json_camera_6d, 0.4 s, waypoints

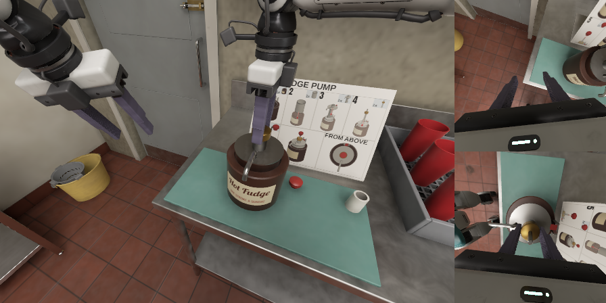R 82 -47 432, 0 75 67, 44 -60 67, 46. L -213 -48 395, 11 44 89, 99 -13 -6, 66. Base. Camera 487, 0 -75 -67
{"right": {"position": [0.082, -0.047, 0.432], "rotation": [-0.899, -0.292, 0.326, 0.437, -0.599, 0.671], "gripper": 0.046}, "left": {"position": [-0.213, -0.048, 0.395], "rotation": [-0.091, -0.888, 0.451, 0.990, -0.132, -0.058], "gripper": 0.066}, "base": [0.000, 0.000, 0.000]}

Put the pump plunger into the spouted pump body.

{"right": {"position": [0.082, -0.045, 0.432], "rotation": [-0.162, -0.658, 0.735, 0.987, -0.107, 0.122], "gripper": 0.039}, "left": {"position": [-0.213, -0.048, 0.395], "rotation": [-0.091, -0.888, 0.451, 0.990, -0.131, -0.059], "gripper": 0.066}, "base": [0.000, 0.000, 0.000]}
